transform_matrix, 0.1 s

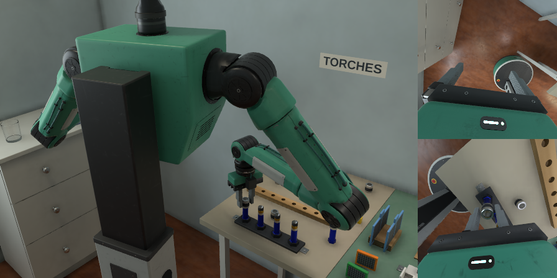R 276 -159 869, 1 0 -100, 81 -59 1, 35. L 453 479 993, 0 0 -100, 0 -100 0, 110. Base. Camera -763 -580 1661, 79 42 -44, 45 -89 -4
right matrix: 0.588 0.809 0.009 0.276 0.809 -0.588 -0.002 -0.159 0.003 0.008 -1.000 0.869; gripper: 0.035
left matrix: 1.000 0.000 -0.002 0.453 0.000 -1.000 -0.001 0.479 -0.002 0.001 -1.000 0.993; gripper: 0.110
base: 0.000 0.000 0.000

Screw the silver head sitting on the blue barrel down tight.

right matrix: 0.096 0.995 -0.001 0.276 0.995 -0.096 -0.001 -0.159 -0.001 0.000 -1.000 0.870
left matrix: 1.000 0.000 -0.003 0.453 0.000 -1.000 -0.002 0.479 -0.003 0.002 -1.000 0.993
